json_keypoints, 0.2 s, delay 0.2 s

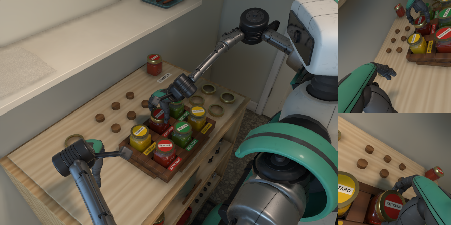R 507 2 121, 0 1 -100, 97 -26 0, 67, tips 16 7 125, 24 89 126, 6 89 125, -9 41 57, -21 41 52. L 463 339 189, 0 0 -100, -71 71 0, 90, tips 15 6 124, 24 -99 126, 6 -99 126, -10 -40 66, -22 -39 59. Base. Camera 76 574 812, 41 -60 -69, -81 -59 4
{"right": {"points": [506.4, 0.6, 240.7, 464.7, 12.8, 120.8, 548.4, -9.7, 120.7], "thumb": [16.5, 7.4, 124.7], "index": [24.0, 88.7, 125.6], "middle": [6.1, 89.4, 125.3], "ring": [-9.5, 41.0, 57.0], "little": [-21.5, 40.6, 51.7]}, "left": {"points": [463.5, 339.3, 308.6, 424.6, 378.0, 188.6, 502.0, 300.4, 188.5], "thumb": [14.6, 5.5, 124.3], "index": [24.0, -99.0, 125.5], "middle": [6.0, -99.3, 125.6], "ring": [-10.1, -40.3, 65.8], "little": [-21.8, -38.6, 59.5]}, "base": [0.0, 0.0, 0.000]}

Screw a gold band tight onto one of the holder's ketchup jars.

{"right": {"points": [508.1, 0.8, 239.3, 491.5, 33.4, 119.6, 523.6, -30.3, 119.1], "thumb": [16.2, 36.6, 120.7], "index": [22.3, 74.2, 125.6], "middle": [6.3, 73.9, 123.3], "ring": [-10.1, 43.6, 55.6], "little": [-21.4, 41.5, 50.9]}, "left": {"points": [463.7, 338.7, 308.9, 424.8, 377.4, 188.9, 502.1, 299.9, 188.8], "thumb": [14.7, 5.1, 124.3], "index": [24.0, -98.9, 125.6], "middle": [5.9, -99.2, 125.6], "ring": [-10.1, -40.3, 65.5], "little": [-21.3, -38.6, 58.6]}}
